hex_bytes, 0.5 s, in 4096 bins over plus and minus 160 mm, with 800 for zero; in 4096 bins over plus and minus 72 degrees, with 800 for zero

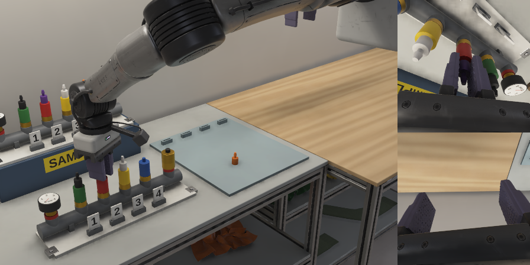R 308 371 1535, 0 100 0, -66 0 -75, 94. L -217 554 940, 0 100 0, -44 0 -90, 16. Base. Camera 1428, 0 44 90, 100 1 0

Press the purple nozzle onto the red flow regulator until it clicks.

8008008008008008000007DD8067A48037F47FCFFF800800800
